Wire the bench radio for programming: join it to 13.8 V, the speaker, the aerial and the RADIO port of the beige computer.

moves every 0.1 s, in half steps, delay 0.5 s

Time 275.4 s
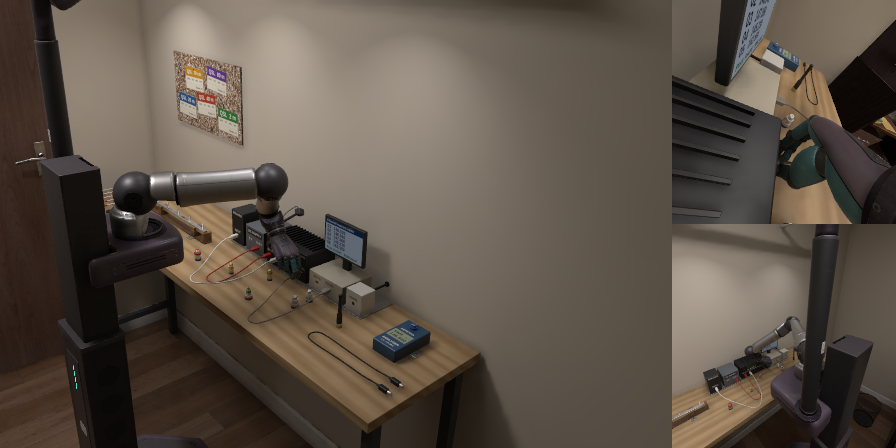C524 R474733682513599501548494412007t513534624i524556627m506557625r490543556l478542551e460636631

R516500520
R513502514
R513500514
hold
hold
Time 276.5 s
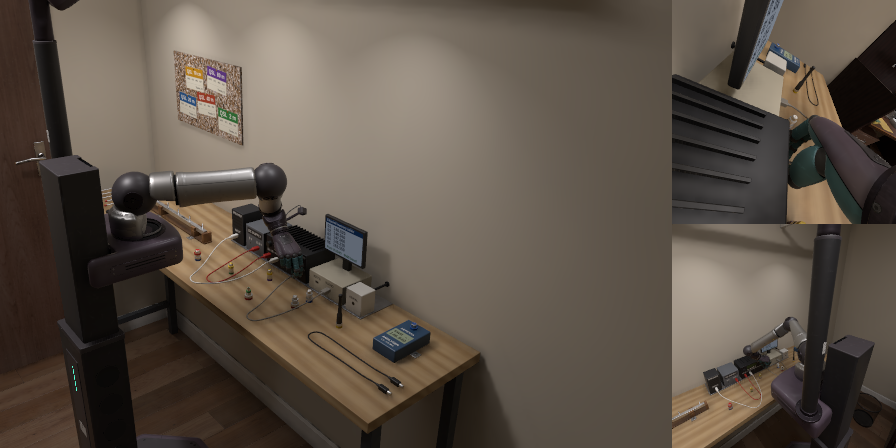C524 R476733684513599499547494412007t512535624i524557627m505558625r490543556l478542551e460637634

hold
hold
Rt504526489i497484493m500488494r500499501l500500501
Rt503512496i499497498m500499498r500498503l500500503
Rt501495500i499511499m500511500r500499505l501498506
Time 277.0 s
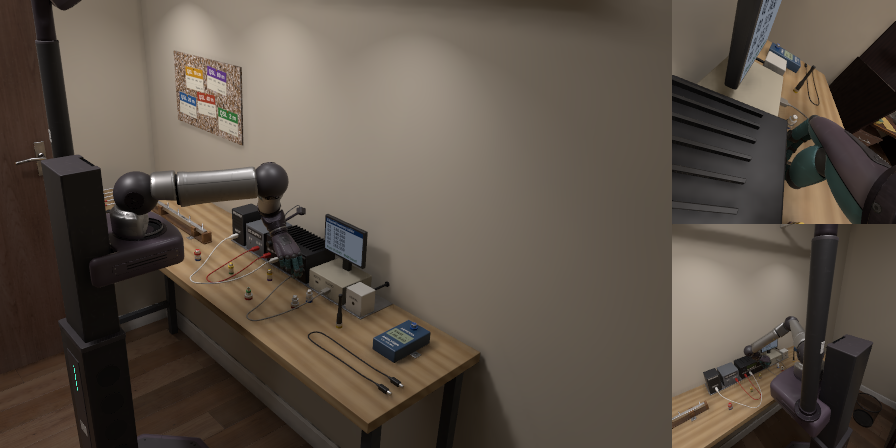C524 R475733683514599501548494412007t513534624i524556627m506557625r490543556l478542551e460636632

Rt500489500i499514499m500515500r500498506l501498507
Rt500487500i500515499m500515501r500499504
Ri499508500m500507501r500500502l501499503
Rt500497500i499503500r500500502l500500501
Rm500499500r500500502l500500501
Ri500499500r500500502
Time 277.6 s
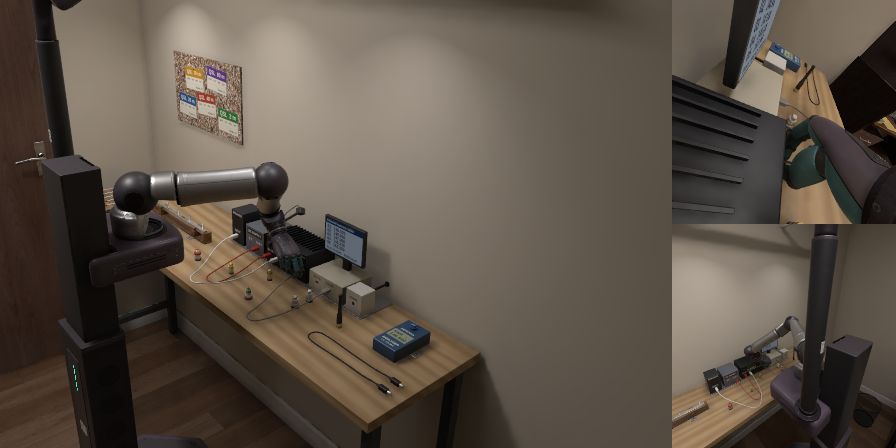C524 R475733683514599502548495412010t515533624i525559626m506559624r490542559l478541554e460636632

Rr500500502
R493494492
R480486482r500499501
R470468472e503478470
R465442464502500501500e502462460
R485424450e501446436
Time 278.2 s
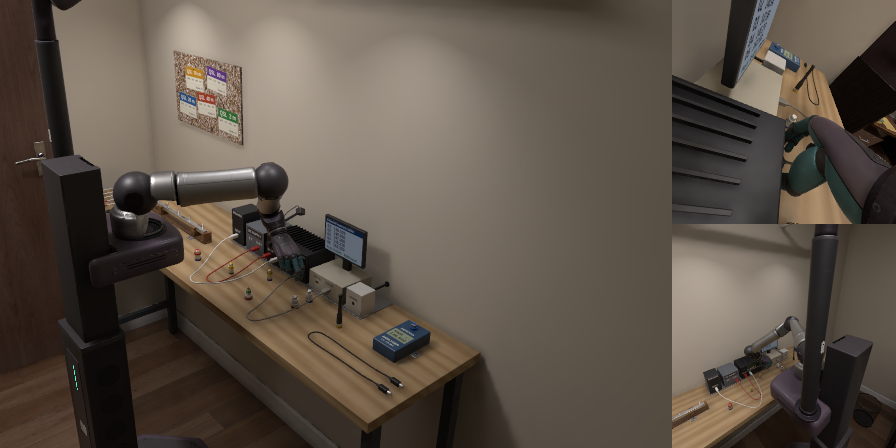C524 R475733683514599501548495412035t515522624i524572625m507572625r490541565l478539559e460636632

R517422429503500504500
R549434406
R570450392
R578460386502498501500e482454385
R581466385
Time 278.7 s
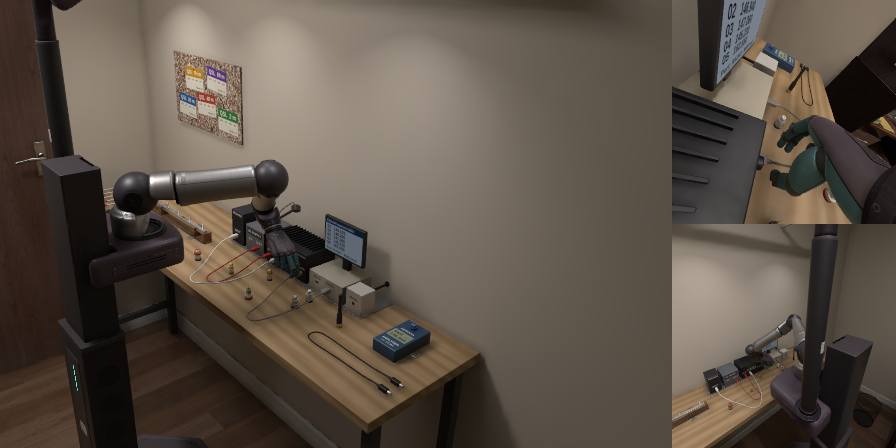C524 R471727679514599502548495413034t515522624i524571625m507572625r490540566l478539560e460633628

R581466385
R584466384
R584466384e465466411
R582468383e463472415
R578468390e464478425
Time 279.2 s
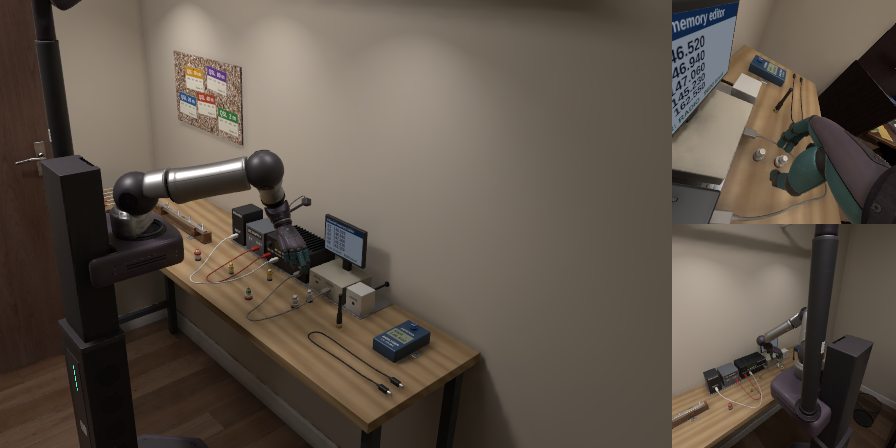C524 R482716660512599503549497413034t515522624i524571625m507572625r490540566l478539560e459621609

R569472401e468482438
R556476421e474486453
R541482440500498500500e480490466
R527486460e488494477
R516490475
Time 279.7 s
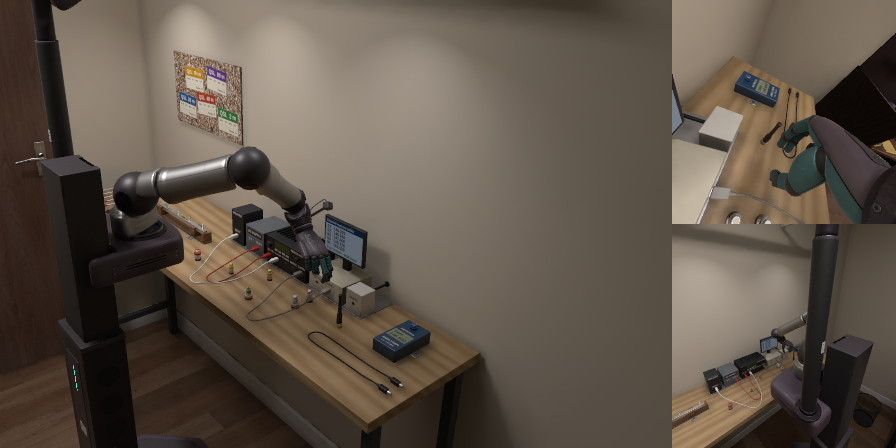C524 R499709637511599504549498413034t515522624i524571625m507572625r490540566l478539560e452613589

hold
hold
hold
hold
hold
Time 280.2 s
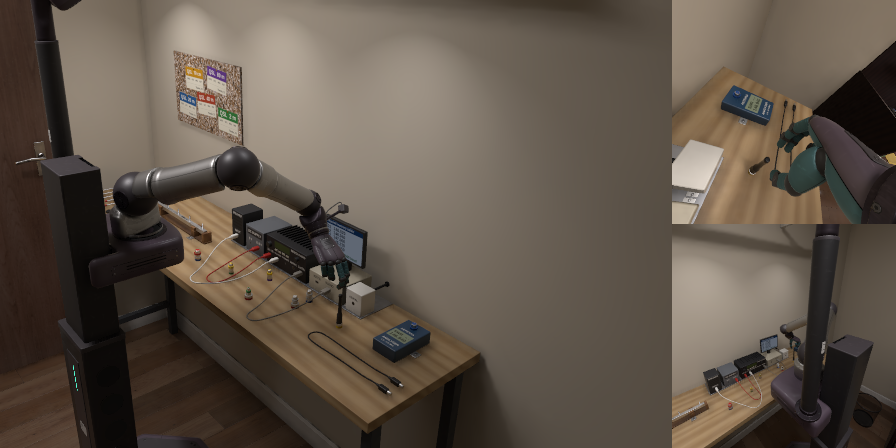C524 R509705623511599504550498413034t515522624i524571625m507572625r490540566l478539560e447610579

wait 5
R500512504497500505500t500502500i500499500m500499500
R504530509496500511500t501510498i500495499m500495498r500500498l501500499
R507554513493500517500t500503500i500498500m500498500r500501500l501500500
R508570514494500519500t501510498i499495499m500495499r500501498l500500498
R506568510t499500500i500499500m500500501r500500501l500500501
R502554505498500508500t500509498i500495499m499495499r500500498l500500499
R497532501t500500501i501500500m500499500r500500501l500500501
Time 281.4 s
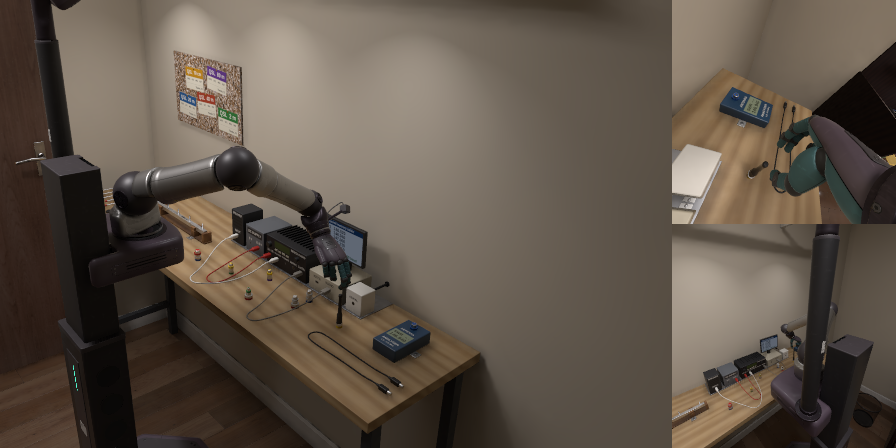C524 R510705622511599504550498413034t515522624i524571625m507571625r490540566l478539560e447610578

R497514501t500495502i500501501m500501501r500500501
Rm500502501
hold
hold
Rt500507500i500494500m500495500
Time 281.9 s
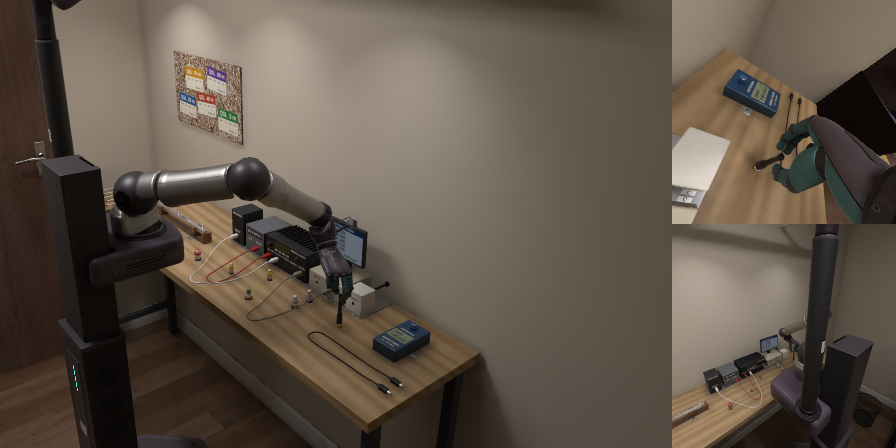C524 R511718624500600500550500413020t515531623i523566625m506567625r490540565l479539559e453619584

hold
Rt500507500i500494500m500495500
Rt500506500i500494500m500495500
Rt500506500i500494500m500495500
Rt500506500i500494500m500495500
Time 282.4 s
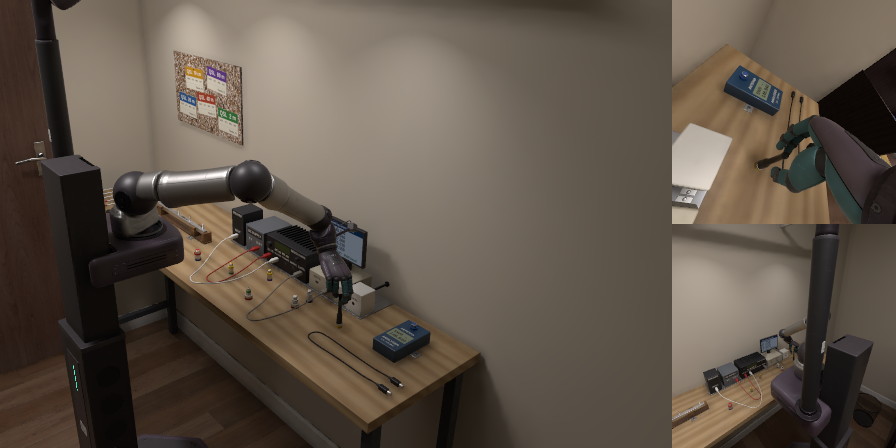C524 R511720624500600500550500413026t515526625i523567626m506567625r490540566l478539559e453620585

Rt500506500i500493500m500495500
Rt500501499m500494499
Rt500505498i499497498m500498499
Rt500510497i499497498m500497498r500500498l501500499
Rt501516495i499497498m500497498r500500497l501500497
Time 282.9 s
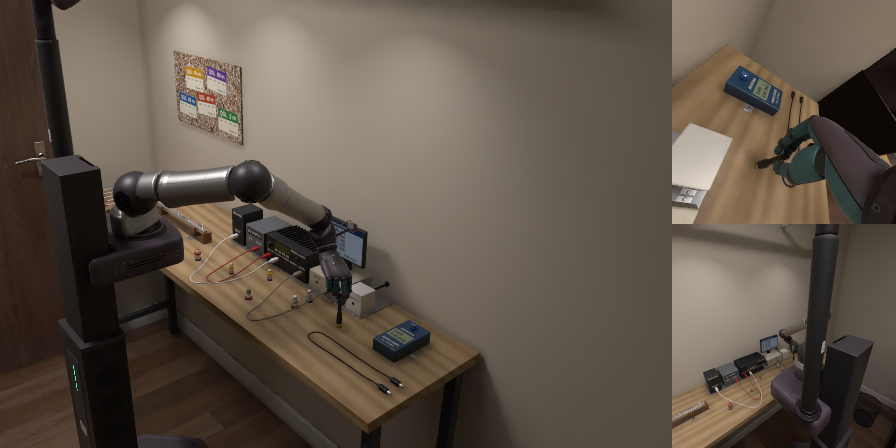C524 R511720624500600500550500413006t515537625i524557626m506558626r490540566l478539559e453620585

Ri499495498m500495497
Ri498493498m500493497r500500497
Rt501512496r500500497l500500498
Rl500500498
Rr500500497l500501498
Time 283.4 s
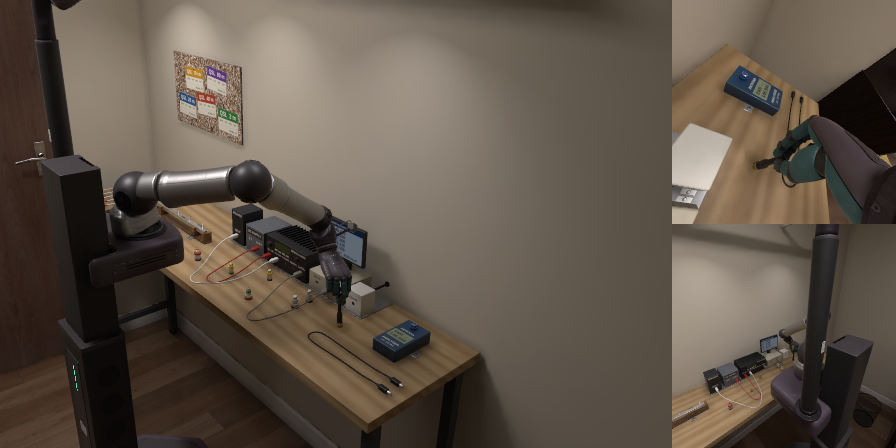C524 R511720624500600500550500413001t515539625i524554626m506556626r490540565l479539559e453620585

Ri499494497l501501498
Rr500501497l500501498
hold
Rl500500498
Rm499493496r499501498l500501498
R499490497
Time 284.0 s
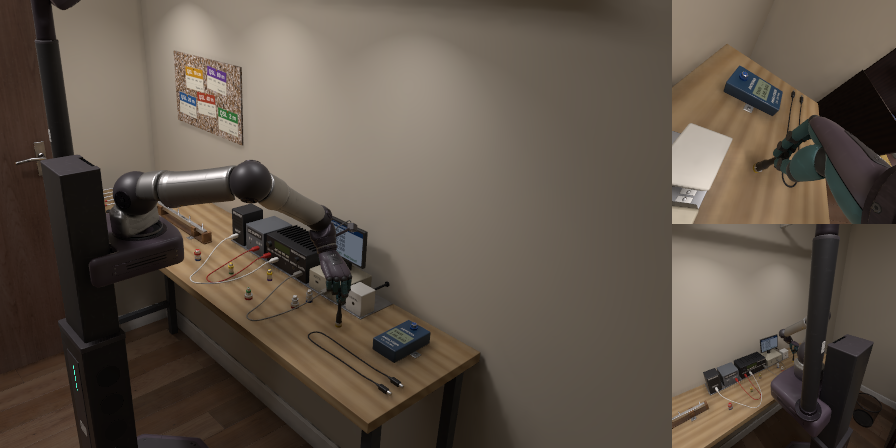C524 R511720624500600500550500413000t515540625i524553626m507557626r490540560l479540555e453620585

R506482494
R519480483r500502499e496500491
R532484472
R537494468
R534504473
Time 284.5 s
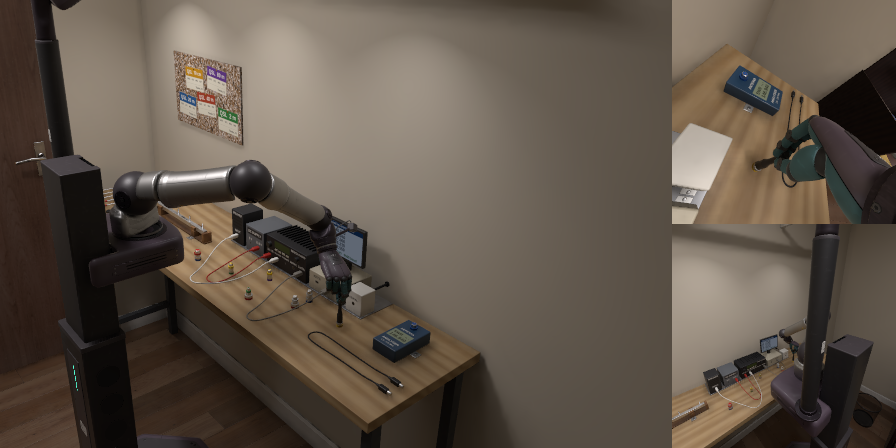C524 R511720624500600500550500413000t515541625i524553625m507557626r490541557l479541552e453620585

R522510481
R512512491
R503510495
R499508497
hold
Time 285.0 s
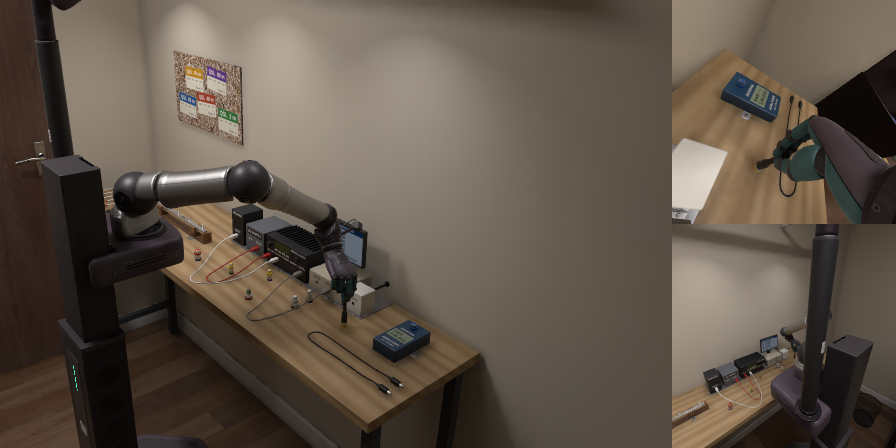C524 R515717620500600500550500413000t515541625i524553625m506557625r490543556l478542551e453620583

hold
R497498501
hold
hold
Rt501506498i499498499m500496498
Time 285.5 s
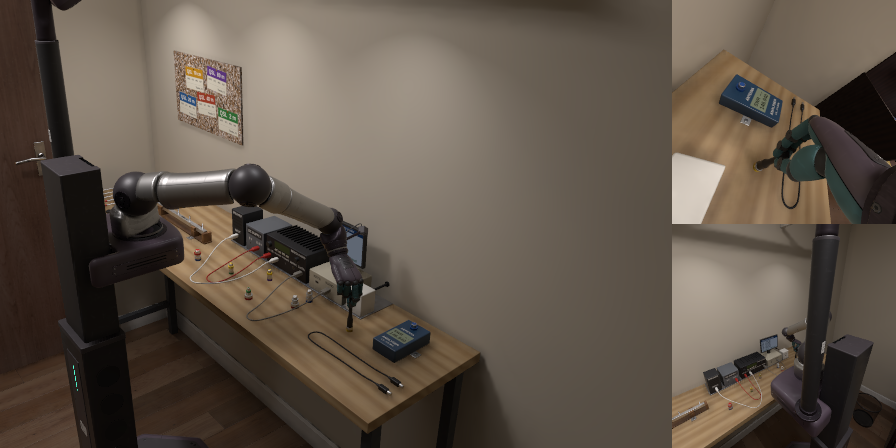C524 R519719618500600500550500413000t515541625i524553625m506557625r490543556l478542551e453622583

Rt500499500i500499500m500499500
Rt500498500i500502500m500502500
Rt500496500i500504500m500504500
Rt500489500i500511500m500511500r500499502l500499501
Rt500487500i501516500m500515500r500496503l501497503
Ri500515499m500514499r500499505l501498505
Rt500495500i498511499m500509499r500499504
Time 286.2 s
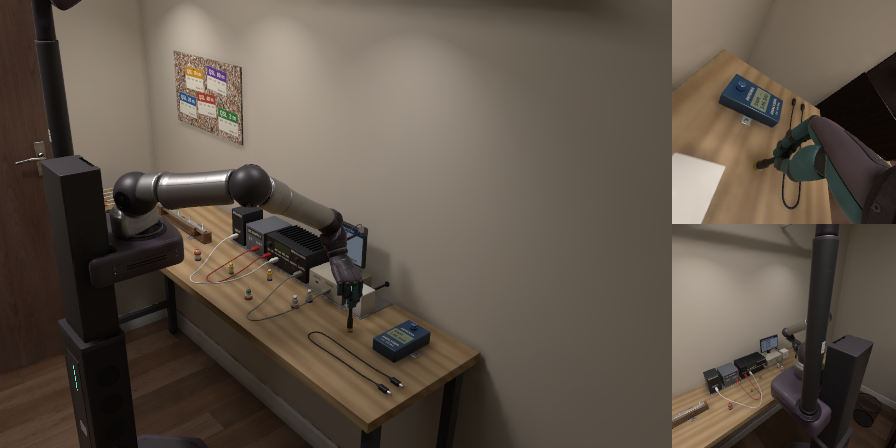C524 R519720618500600500550500413000t516540625i524553625m506557625r490543556l478542551e453622583

Rr500501505l500500502
Rr500499505l500500502
Ri500499500m500497500
Ri501495501m500492501r500500502l500500502
Ri501494501m500492501r500500501
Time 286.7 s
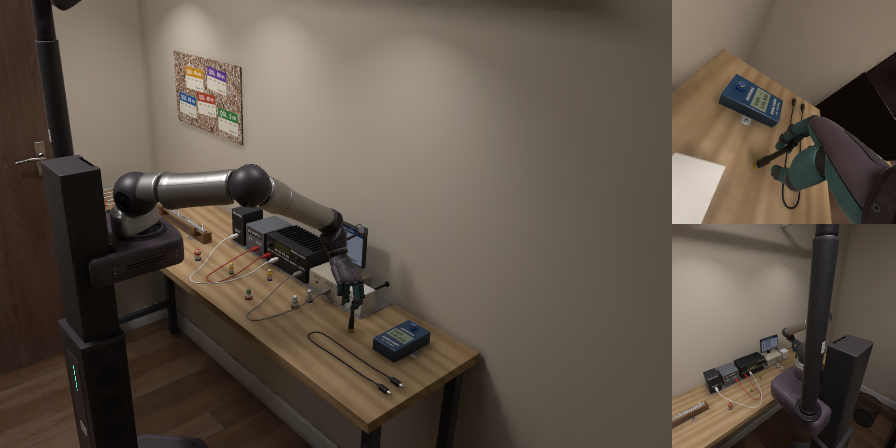C524 R519720618500600500550500413028t515527625i525568625m506572625r490540559l479539554e453622583

Rl500500502
Rm500497500
Ri500499500
Rl501500501
hold
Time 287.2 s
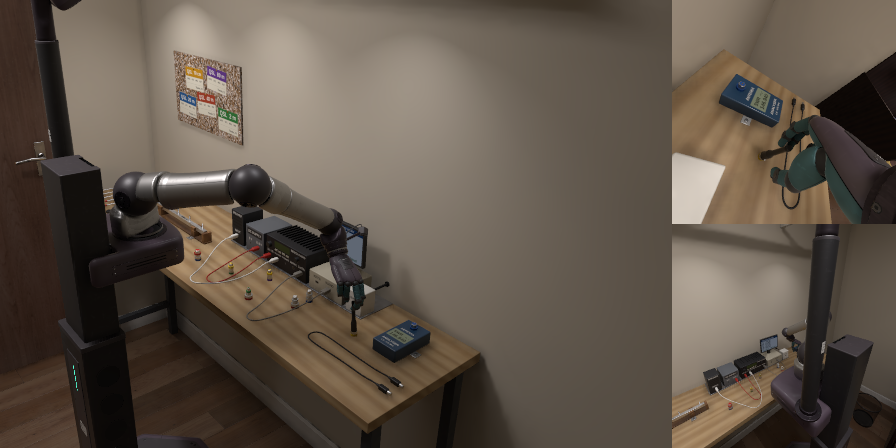C524 R519720618500600500550500413032t515526625i523572625m506573625r490540565l478539557e453622583

hold
hold
R497490501
R497476501
R497456501
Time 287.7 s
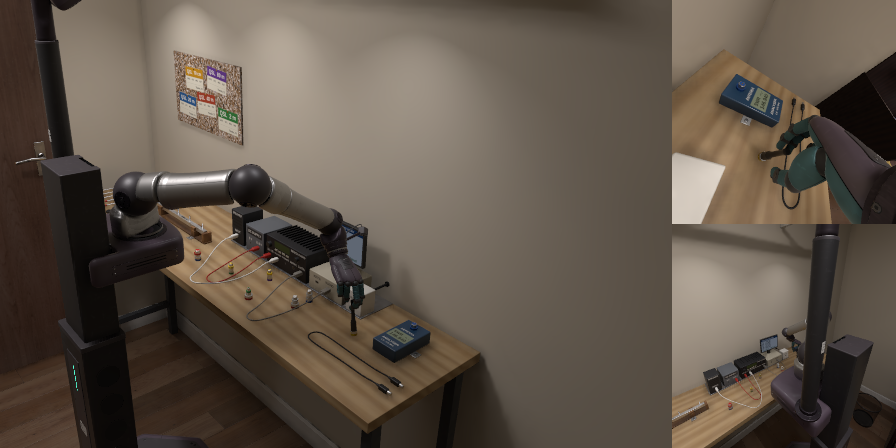C524 R519720618500600500550500413027t515526625i524568625m506567625r490540566l478539559e453622583

R496440500
R497442498
R497460501
hold
hold
hold
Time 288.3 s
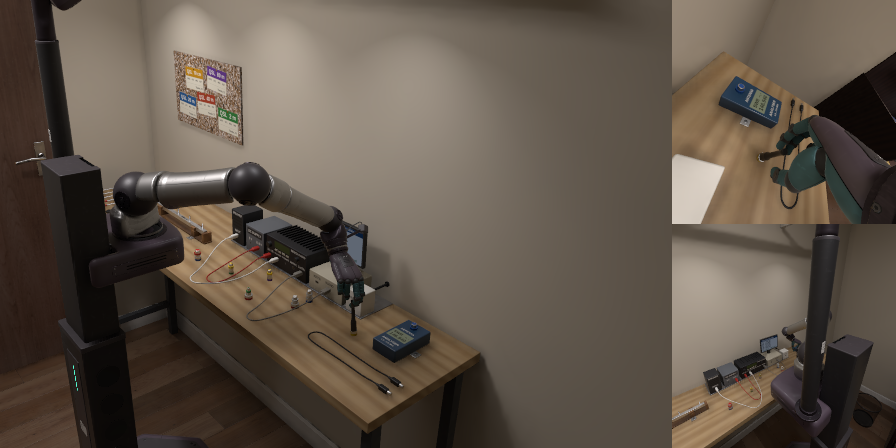C524 R519717618500600500550500413026t515526625i524567625m506567625r490540566l479539560e453620583

hold
hold
hold
hold
hold
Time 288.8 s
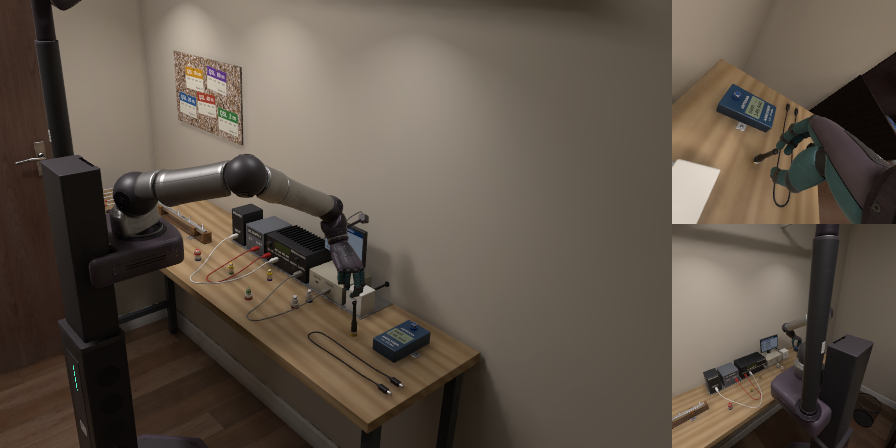C524 R519710618500600500550500413026t515526625i524567625m506567625r490540566l479539560e451616582

hold
hold
hold
R505504491
R513512482
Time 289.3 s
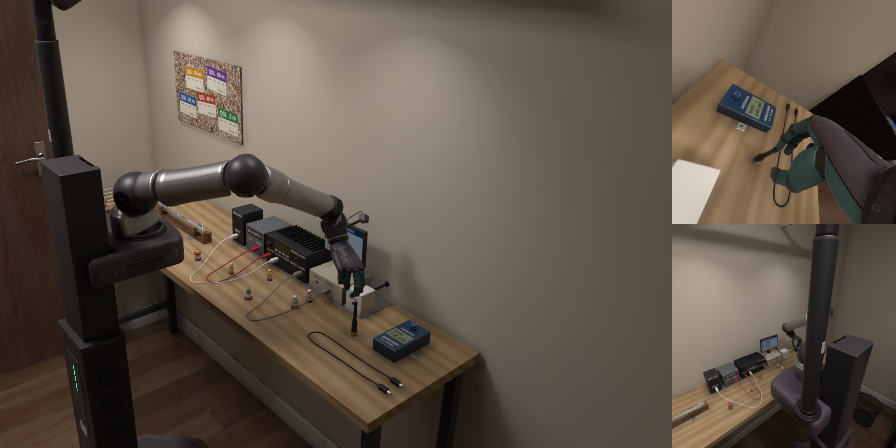C524 R519710618500600500550500413026t515526625i524567625m506567625r490540566l479539560e451616582

R515532477e507530495
R515548478e511540497
R508550486
R504542493
hold
R497512501
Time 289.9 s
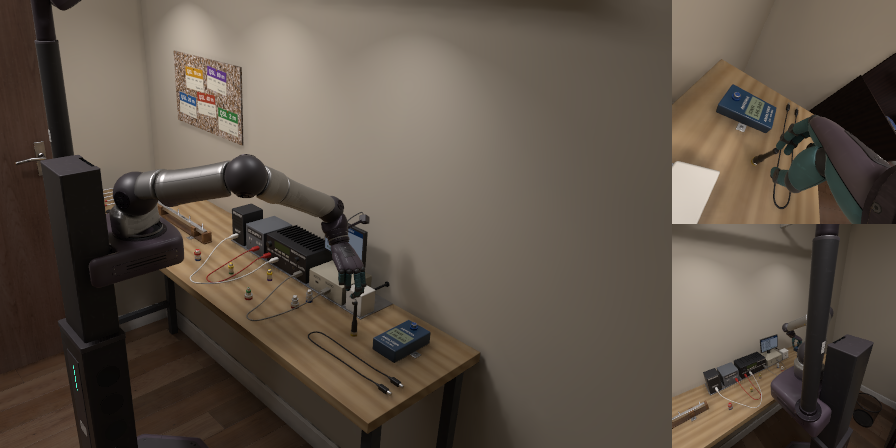C524 R520710617500600500550500413026t515526625i524567625m506567625r490540566l479539560e451616582

hold
hold
hold
Rt500506500i500495500m500495500
hold
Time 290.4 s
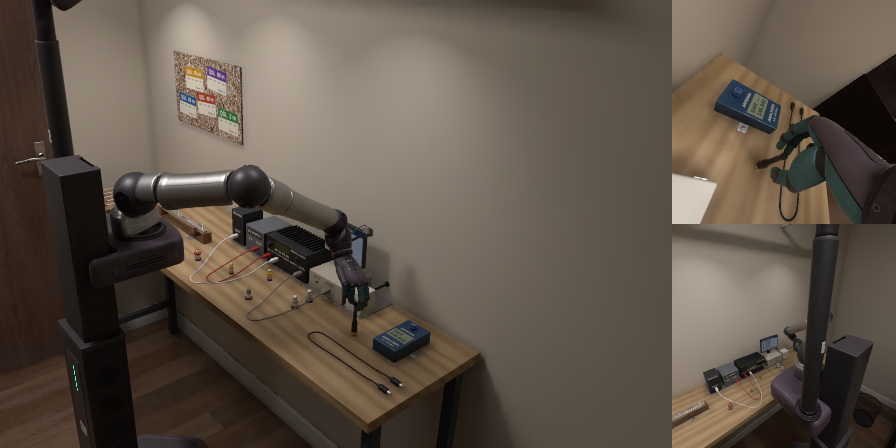C524 R522719614500600500550500413026t515526625i524567625m506567625r490540566l479539560e453623582

Rt500506500i500495500m500495500
Rt500506500i500495500m500494500
Rt499506500i500495500m500495500
Rt499506500i500495500m500494500
Rt500506500i500495500m500494500
Rt500506500i500495500m500494500
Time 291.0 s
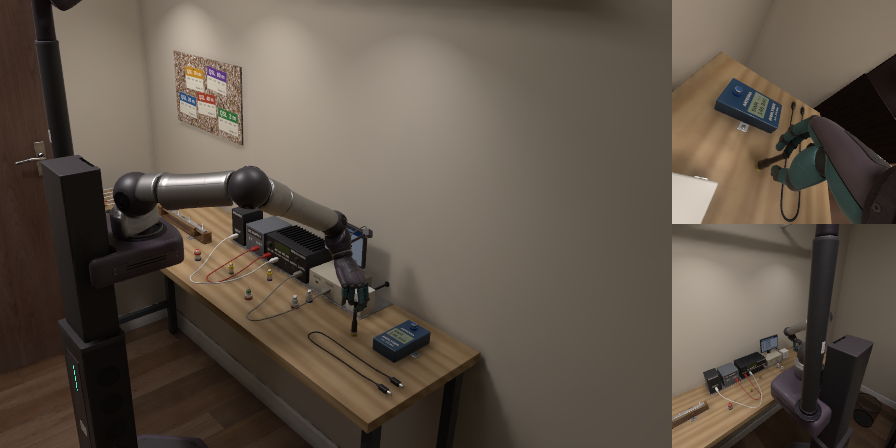C524 R522720614500600500550500413019t515530625i524564625m506564626r490540566l479539560e453623582

Rt500501499i500494500m500499499
Rt500505498i500499499m500498498
Rt501510497i499498499m500496498r500500499l500500499
Rt501515495i499497498m500494497r500500497l500500497
Rt501511497m500494498
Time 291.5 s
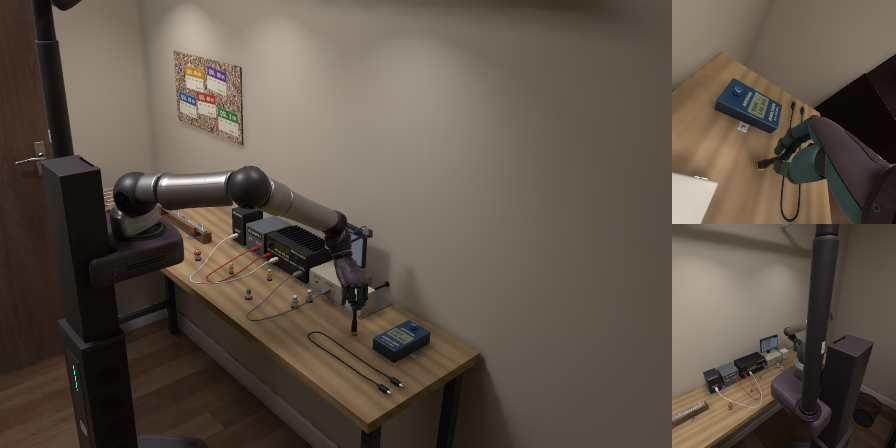C524 R522720614500600500550500413004t515538625i524557626m506556626r490540566l479539560e453623582

Rr500500497l501500497
Rr500500497l501501498
Rl501501498
Rr500500497l500500498
hold
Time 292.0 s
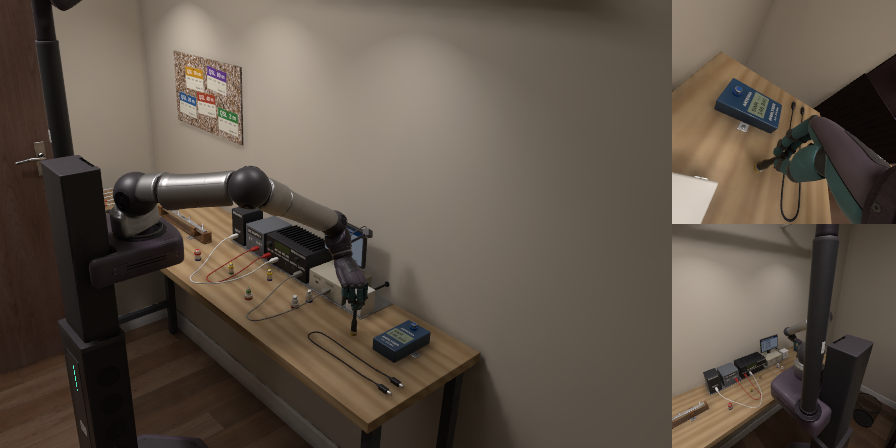C524 R522720614500600500550500413000t515540625i524555626m506555626r490540565l479539559e453623582

Rr500500497l500500498
hold
hold
R498496499r499501499l500501499
R497492501
R493488505
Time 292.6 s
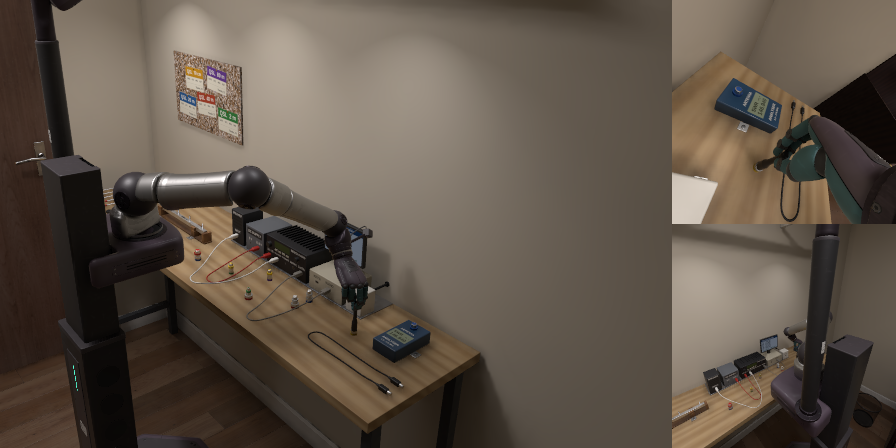C524 R522720614500600500550500413000t515540625i525555626m506555626r490540559l479540554e453623582

R486486508r500502499l500501499
R485488510
R486492508
hold
hold
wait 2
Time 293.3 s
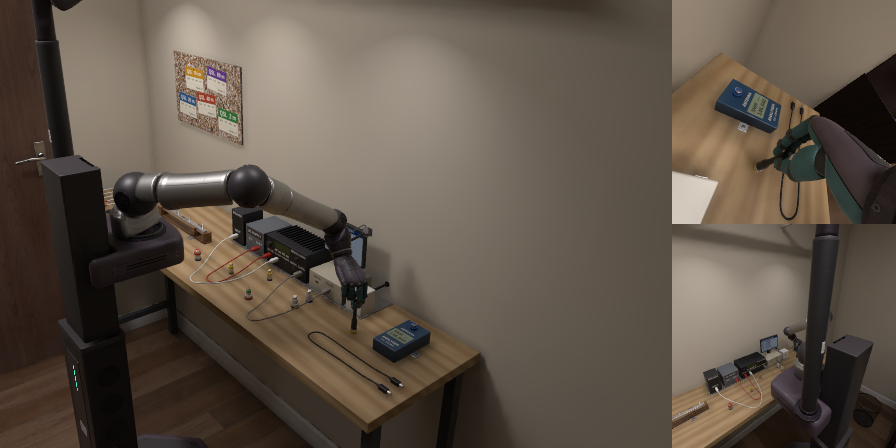C524 R521718615500600500550500413000t515540625i525555626m506555626r490541557l478541552e453622582

hold
R494498503498500499500
R489500508497500498500
R483502513496500495500
R480504514494500494500
R482506511
R487508507
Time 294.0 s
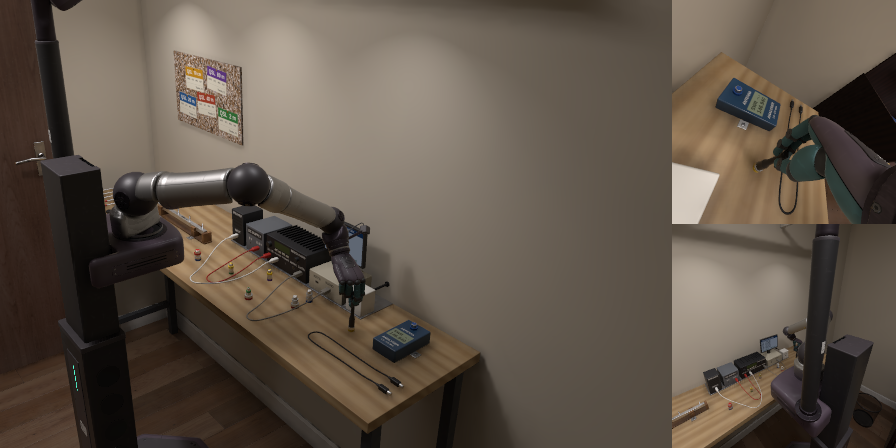C524 R520718616500600500550500413000t515540625i525555626m506555626r490542557l478542551e452621582

R494506503
R496506503
R497502501
hold
hold
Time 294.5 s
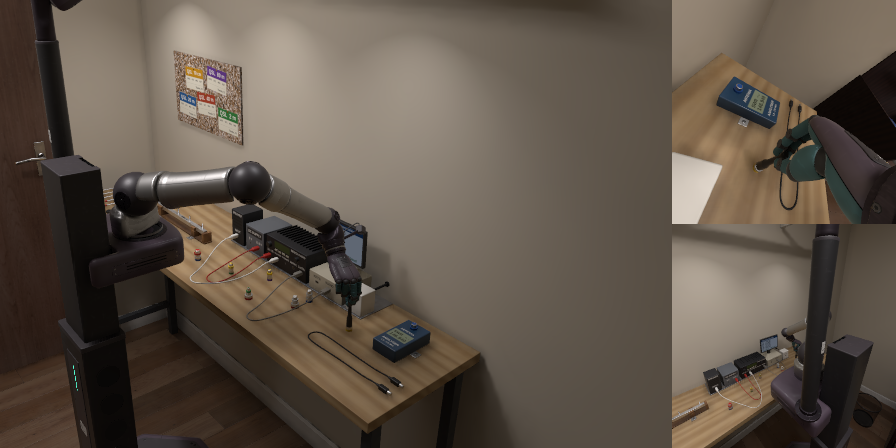C524 R518718618502600497550496413000t515540625i525555626m506555626r490542557l478542551e453621584

Rt500497500i500502500m500503500
Rt501498499
Rt502498499i499503500m501503500
Rt501497499i499503500m501503500
Rt499493501m501502500
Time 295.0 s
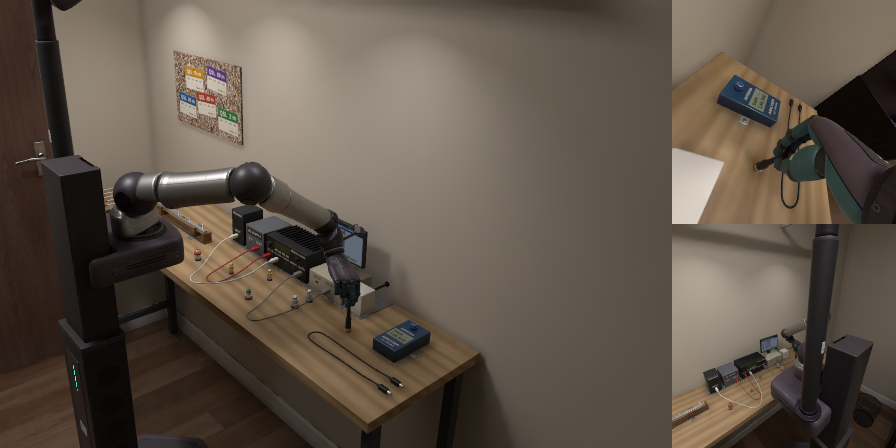C524 R517720618503600497550496413000t515540625i525555626m506555626r490542557l478542551e453621584

Rt497492501i501502500
Ri501502500m499499500
Ri499503500
Ri499503500
Rm499500500
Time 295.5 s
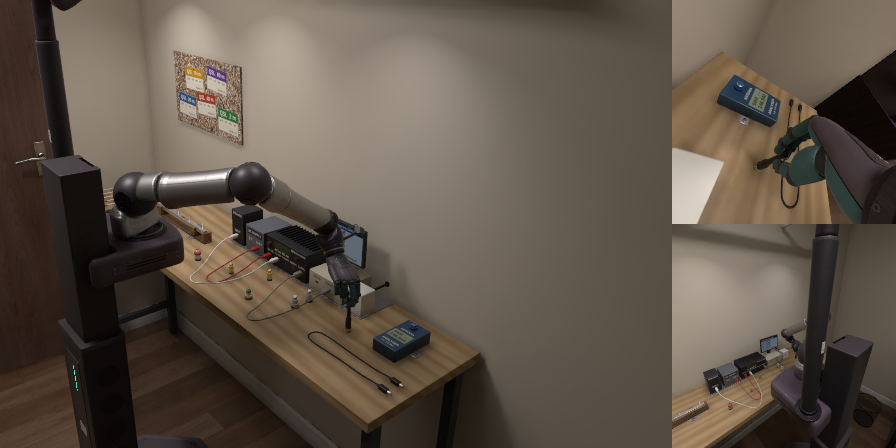C524 R517720618503600497550496413007t517537624i524559626m507558626r490542557l478542551e453621584

Ri499503500
hold
Ri499502500m499500500
Ri499501500
Rt501496500i501502500m501509500r500498510l501497508
hold
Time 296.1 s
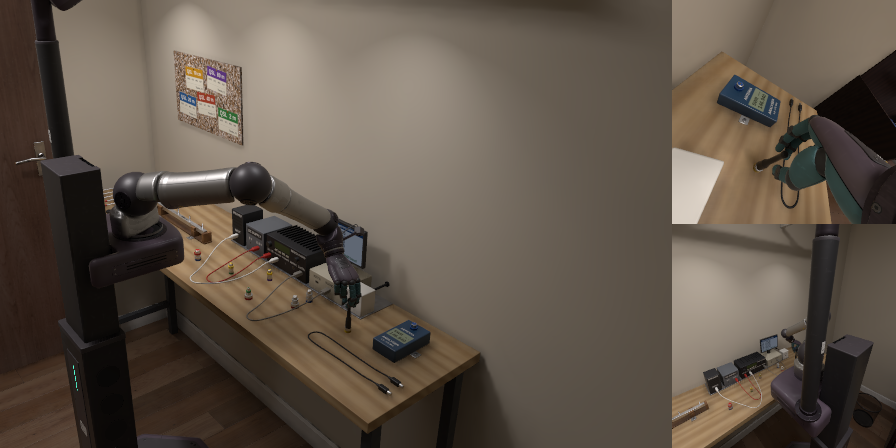C524 R517720618503600497550496413016t514530625i524563626m506558626r490542557l478542551e453621584

hold
Rr500500502
hold
hold
hold
hold
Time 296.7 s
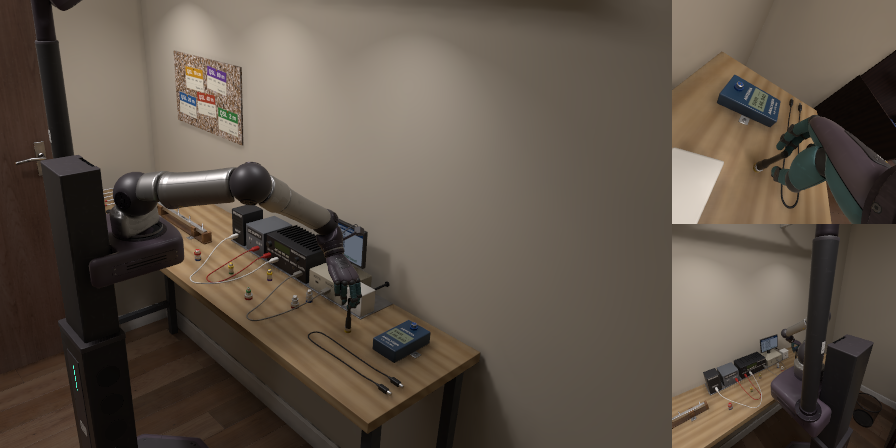C524 R517720618503600497550496413025t515527625i523567626m506566626r490540565l479539558e453621584

R497488501
R497468501
R492448498498508499500e490472494
R483434493499522497500e490472494
R473446487502542497500e494480499
R461474480503560495500e501498503
R454502476503574495500
R449520476501582494500
R449526476500584496500
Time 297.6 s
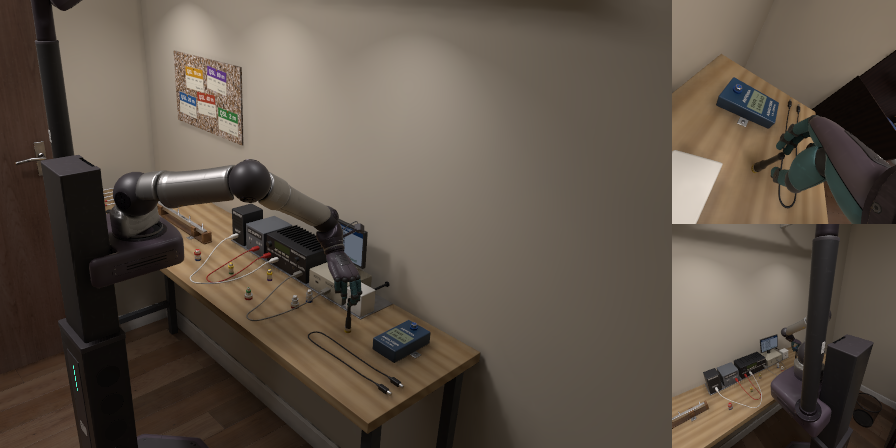C524 R517716618503600496549496413026t515526625i524567626m506567626r490540566l479539559e453619584

R449526476500584496500
R449528476500584496500
R449526476498584495500e506542490
R450528474498584495500
R452528475497584494500
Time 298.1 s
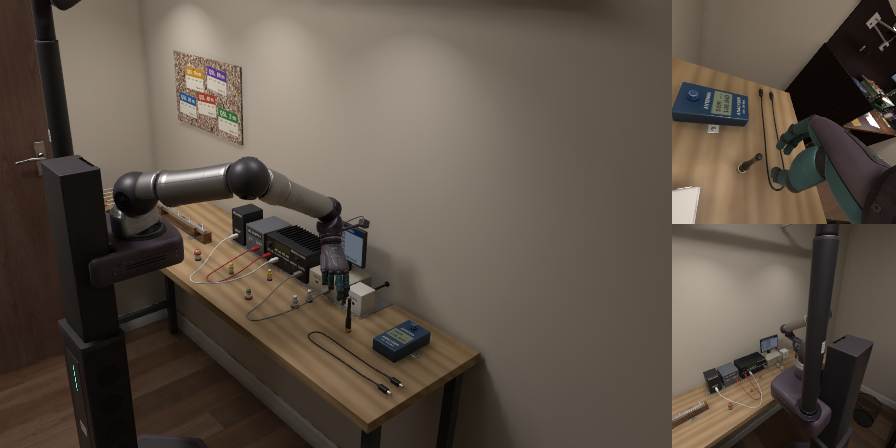C524 R510711615505600497511496401026t515526625i524567626m506567626r490540566l479539559e453619584

R455526477497580494500e498528483
R459522479497572496500e497510489
R468518484497560496500e496504491
R475514488499546497500
R483508490498530499500
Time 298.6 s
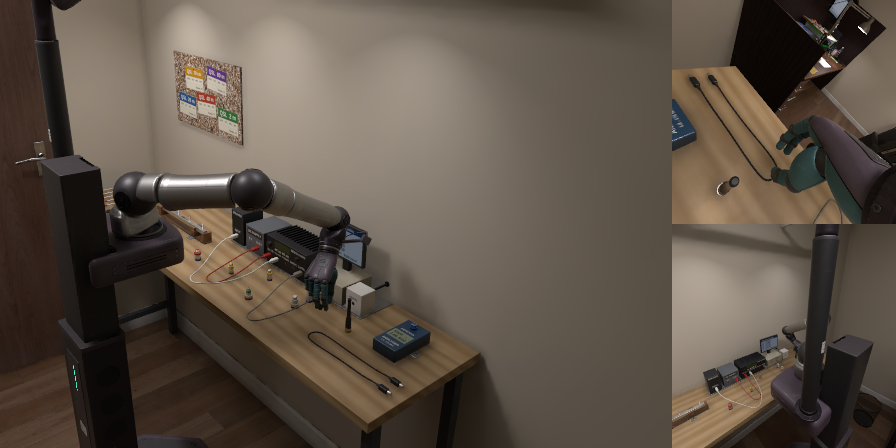C524 R500717610506600493454497411026t515526625i524567626m506567626r490540566l479539559e454626583

R488504493500518500500
hold
R496500500500504500500
hold
hold
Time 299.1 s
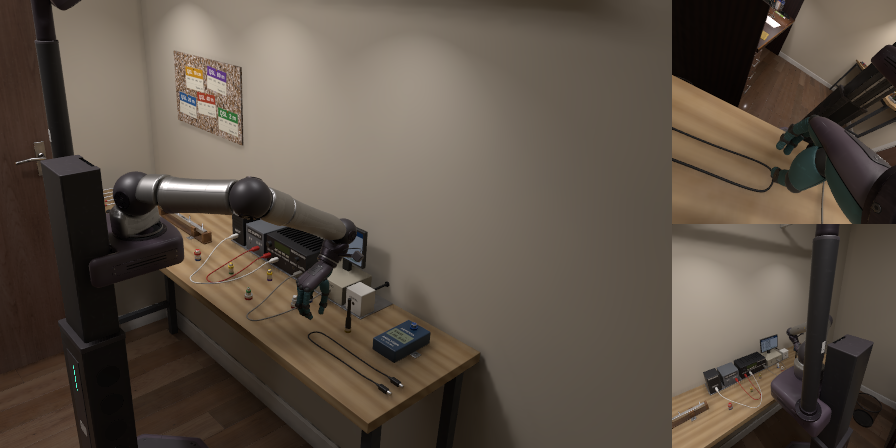C524 R493722606505599489418498443026t515526625i524567626m506567626r490540566l479539559e453629580

hold
hold
B500497500
B500489500
B500477500
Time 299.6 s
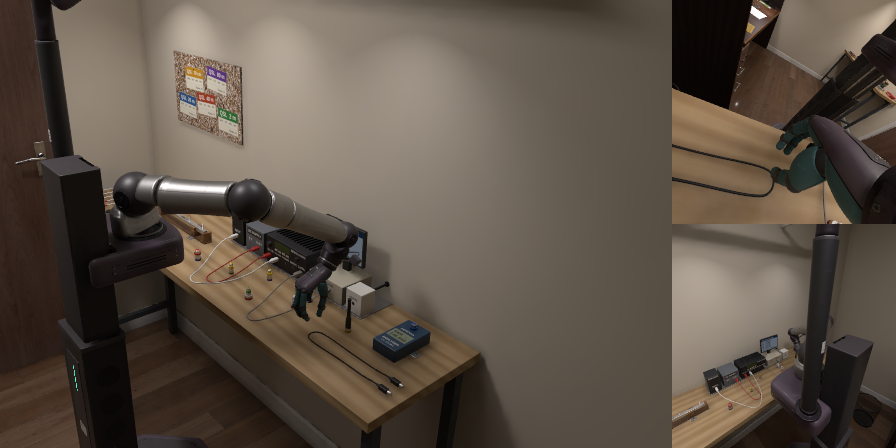C524 R492723605504599488413497450026t515526625i524567626m506567626r490540566l479539559e453630579

R500500496 B500464500
B500453500
B500445500
B500440500
B500438500
B500438500
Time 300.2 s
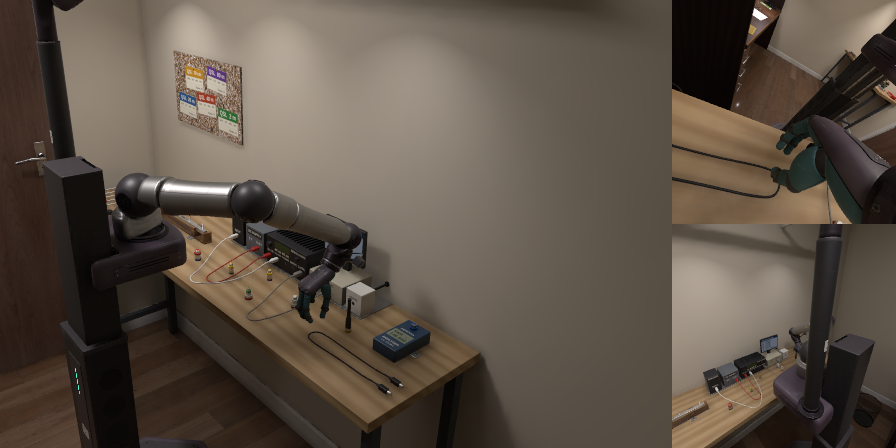C524 R496722601504599488413497450026t515526625i524567626m506567626r490540566l479539559e456630576

B500440500
B500445500
B500453499
B500463499
B500475500
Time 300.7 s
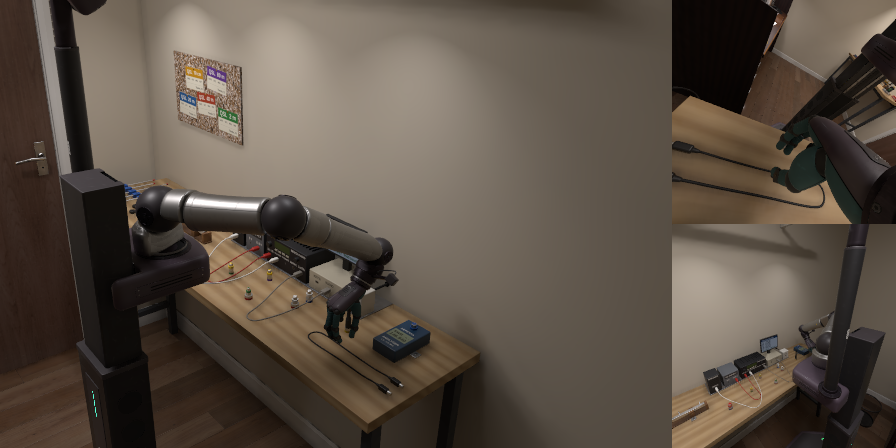C524 R516723577504599488413497450026t515526625i524567626m506567626r490540566l479539559e475630555

B500487501
hold
hold
hold
hold
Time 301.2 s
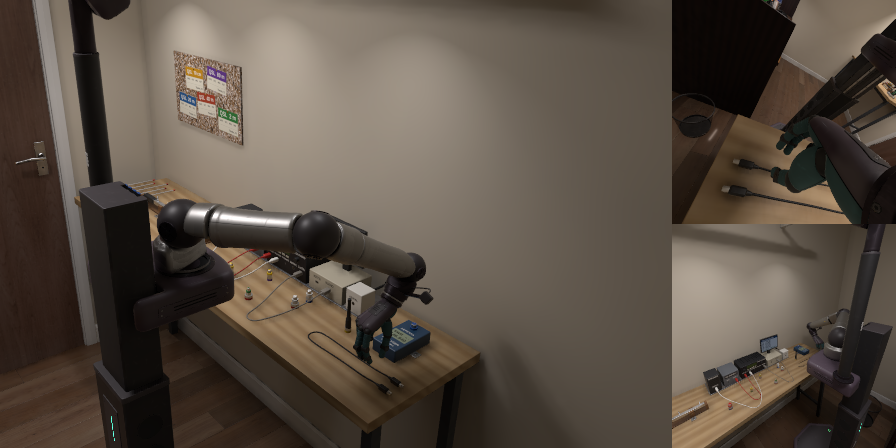C524 R534723558504599488413497450026t515526625i524567626m506567626r490540566l479539559e494630534

hold
hold
hold
hold
hold
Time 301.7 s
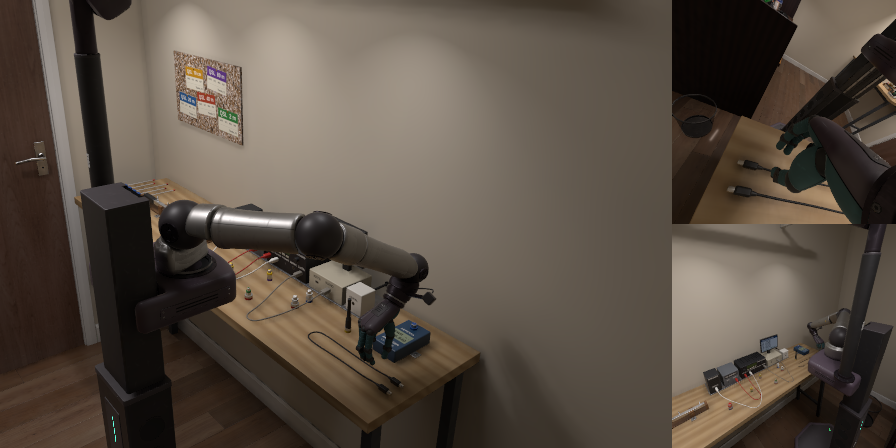C524 R534723558504599488413497450026t515526625i524567626m506567626r490540566l479539559e496630532

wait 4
R503512495500502500500t500501500
R507530488502502501500
R513556482502504501500
R514574480503504499500
R512576484503504499500
R506566490
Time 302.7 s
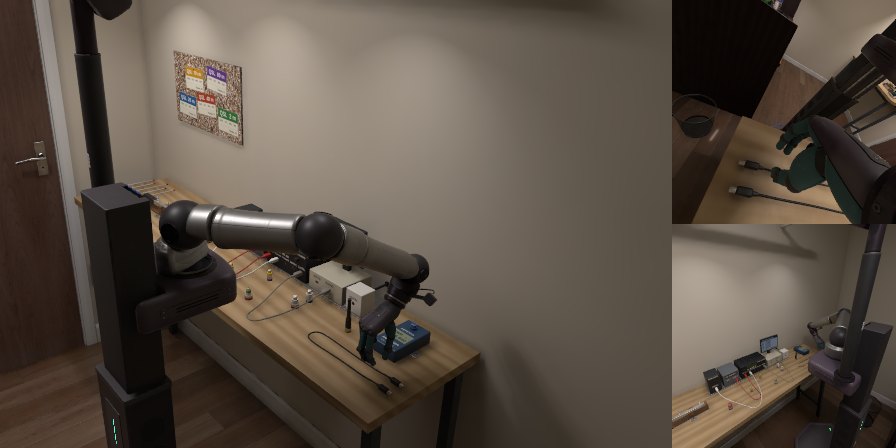C524 R535723557504599488413497450026t515526625i524567626m506567626r490540566l479539559e496630532

R503548495
R499534497
R498520499
R497510501
hold
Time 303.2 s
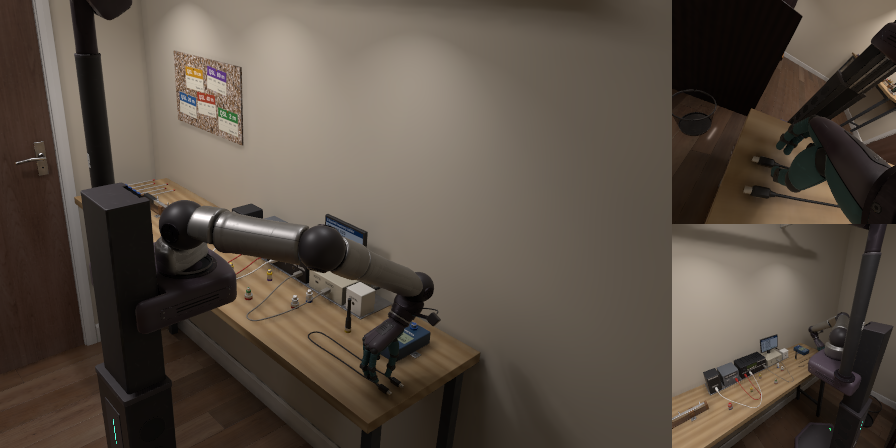C524 R537735554503599489412498452025t515527625i524567626m506567626r490540566l479539559e497638533

R497502501
Rm500500499
hold
hold
Rt500506500i500494500m500496501
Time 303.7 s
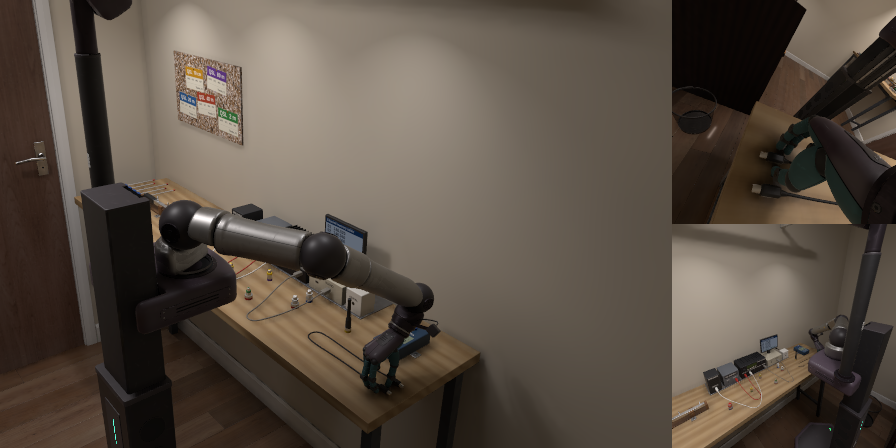C524 R538741554503599489412498452025t515527625i524567626m506567626r490540566l479539559e498643535

R497502501m500496501
Ri500494500m500496501
Rt500506500i500494500m500495500
Rt500505500i500494500m500494500
Rt500506500i500494500m500494500
Rt500501499i500499499m500497500
Rt501510496i499494497m499496498r500500499
Rt502519493i498490496m499493496r500500497l500501498
